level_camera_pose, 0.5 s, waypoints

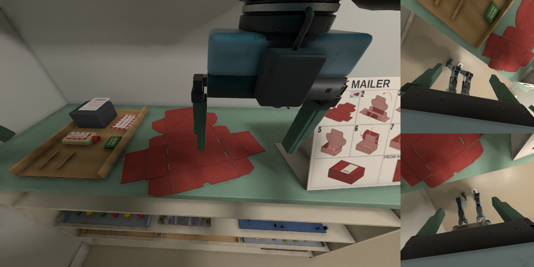R 62 130 136, 0 100 0, 100 0 -5, 110. L -391 174 158, 33 94 11, 88 -35 34, 110. Base. Camera 380, 0 65 76, 100 0 0
R516532284500600500600500495110 L402543289533594511588465534110 B500500500

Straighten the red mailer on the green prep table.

R516533284500600500600500495110 L404551292548587508581453534110
